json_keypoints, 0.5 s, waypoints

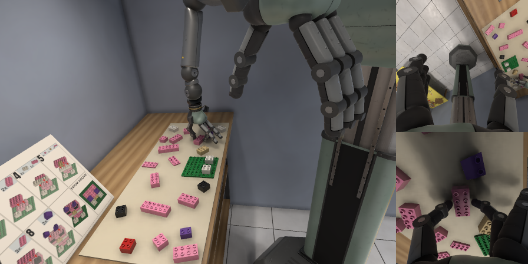R 141 -575 30, -1 0 -100, -37 93 0, 36, tips 0 -28 145, 23 103 129, 0 26 146, -23 102 129. L 440 50 453, 0 0 -100, 0 -100 0, 126, tips 0 76 145, 23 -74 147, 0 -74 147, -23 -74 147. Base. Camera 673 204 555, -50 -73 -46, -79 60 -11
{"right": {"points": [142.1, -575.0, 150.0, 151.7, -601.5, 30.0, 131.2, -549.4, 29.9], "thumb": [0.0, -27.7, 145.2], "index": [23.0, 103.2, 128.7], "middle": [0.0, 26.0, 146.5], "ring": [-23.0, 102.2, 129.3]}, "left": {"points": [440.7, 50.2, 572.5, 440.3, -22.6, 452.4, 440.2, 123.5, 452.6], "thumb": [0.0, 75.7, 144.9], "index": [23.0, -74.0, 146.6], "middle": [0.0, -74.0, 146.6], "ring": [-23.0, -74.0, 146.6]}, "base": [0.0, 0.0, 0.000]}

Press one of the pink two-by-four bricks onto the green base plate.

{"right": {"points": [141.9, -574.7, 150.1, 147.1, -590.0, 30.2, 135.3, -560.2, 30.1], "thumb": [0.0, -15.5, 142.7], "index": [23.0, 96.6, 134.3], "middle": [0.0, 10.0, 142.7], "ring": [-23.0, 96.2, 134.3]}, "left": {"points": [440.8, 50.3, 572.4, 440.3, -22.6, 452.4, 440.3, 123.5, 452.5]}}
